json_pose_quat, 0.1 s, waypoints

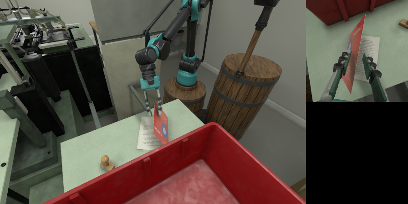R 307 626 132, -30 47 -83, 95 24 -21, 34. Camera 166 1107 636, 22 -71 -66, -96 -29 -1
{"arm": {"position": [0.307, 0.626, 0.132], "rotation": [0.278, -0.610, -0.737, -0.089], "gripper": 0.034}}

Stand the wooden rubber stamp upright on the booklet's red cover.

{"arm": {"position": [0.343, 0.635, 0.098], "rotation": [0.300, -0.620, -0.725, -0.028]}}
